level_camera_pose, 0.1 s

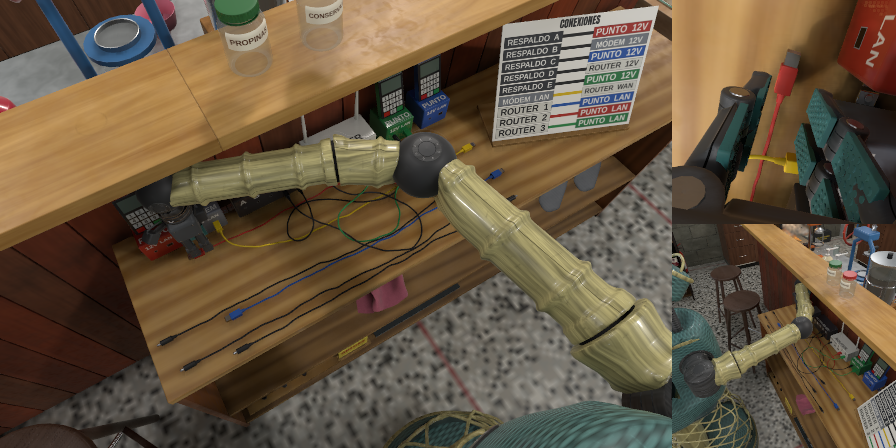R -348 901 455, -2 100 4, -44 -5 90, 32. Base. Camera 958, -3 88 48, 100 3 0
R413725364498600504456495590032 B500500500

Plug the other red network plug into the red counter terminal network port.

R413727364498600503456496590023
